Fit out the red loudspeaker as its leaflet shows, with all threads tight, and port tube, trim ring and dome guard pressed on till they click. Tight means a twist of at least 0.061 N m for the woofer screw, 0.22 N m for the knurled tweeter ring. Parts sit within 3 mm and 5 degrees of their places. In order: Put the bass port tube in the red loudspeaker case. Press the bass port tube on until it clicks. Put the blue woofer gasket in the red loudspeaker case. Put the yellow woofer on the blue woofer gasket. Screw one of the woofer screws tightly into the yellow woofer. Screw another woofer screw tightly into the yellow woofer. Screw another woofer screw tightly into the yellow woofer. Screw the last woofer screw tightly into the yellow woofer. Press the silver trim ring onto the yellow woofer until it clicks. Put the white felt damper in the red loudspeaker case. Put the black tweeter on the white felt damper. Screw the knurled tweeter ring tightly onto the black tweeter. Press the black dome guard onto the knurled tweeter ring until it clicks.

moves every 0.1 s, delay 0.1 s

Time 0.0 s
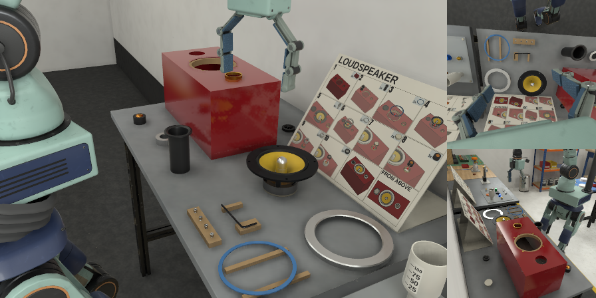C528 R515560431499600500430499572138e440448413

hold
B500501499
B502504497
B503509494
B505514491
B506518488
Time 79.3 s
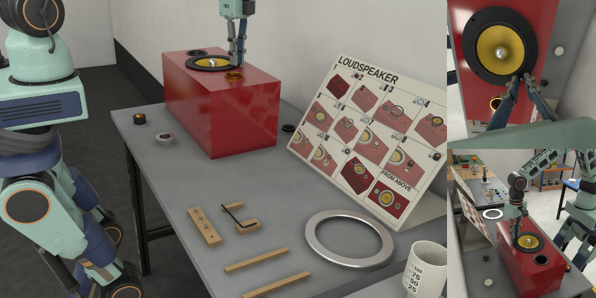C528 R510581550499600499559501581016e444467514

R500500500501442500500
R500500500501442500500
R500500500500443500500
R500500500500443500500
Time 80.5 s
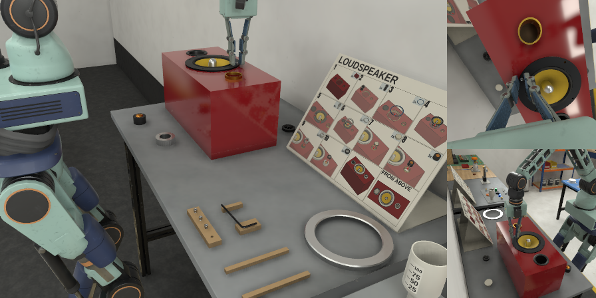C528 R510581550499600500409499459016e455468497

R500501500500442500500
R500500500500442500500
R500500500500443501500
R500500500500446501484
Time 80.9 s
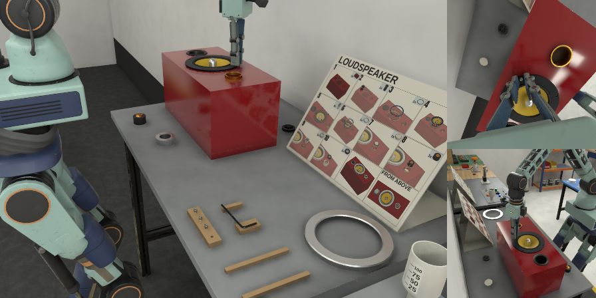C528 R510581550500600500472500404016e459470492

R500500500500466500500
hold
R500500500
R500501500501504500500
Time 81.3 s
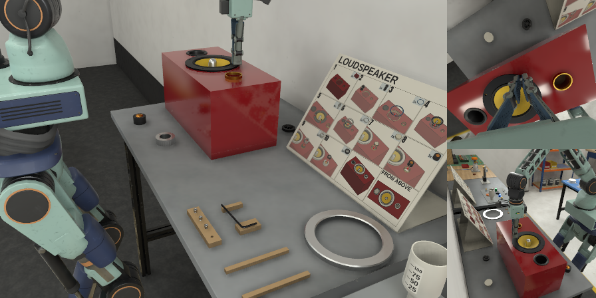C528 R510581550500600499524500403007e462472488

R500501500501524500500
R500501500500546500500
R500501500499557500500
R500501500499559500500
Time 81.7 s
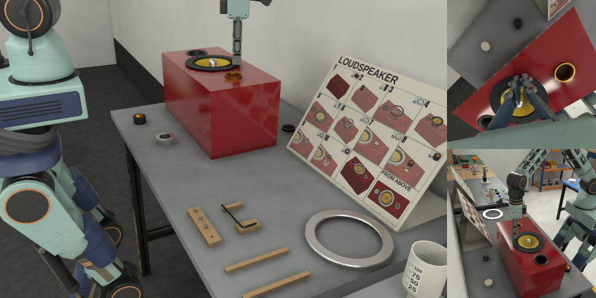C528 R510581550499600501490500401006e460471490

R500501500500559500500
R500501500500557500500
R500501500500558500500
R500501500499559500500
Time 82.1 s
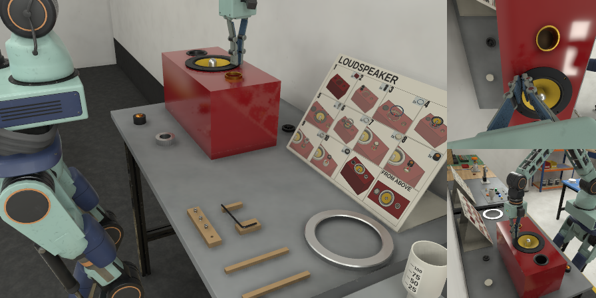C528 R510581550499600501417500444006e456468496

R500501500499558500500
R500501500500558500500
R500501499500558500500
R500501499500558500500
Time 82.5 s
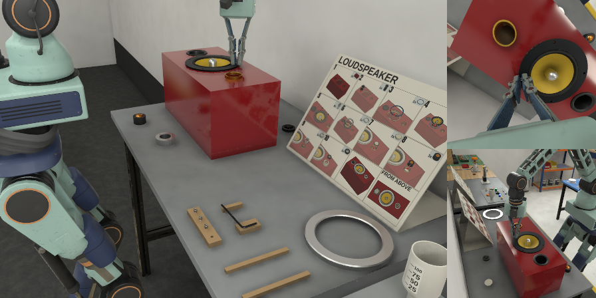C528 R510581550499600500404499528006e452467502

R500501499499558500500
R500501499499558500500
R500501499500558500500
R500501499500558500500
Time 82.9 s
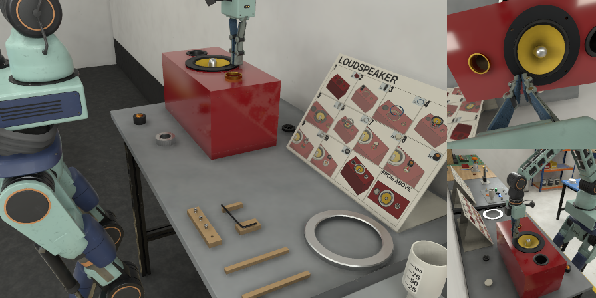C528 R510581550499600500461500592006e448467507

R500501499499557500500
R500501499499557500500
R500501499500557500500
R500501499500559500500
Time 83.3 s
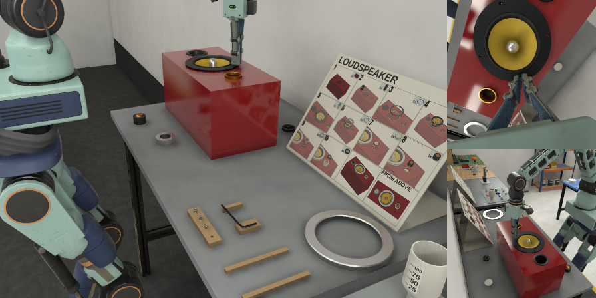C528 R510581550499600500544500590006e445467513

R500501499499558500500
R500501499499558500500
R500501499499558500500
R500501499499554500500
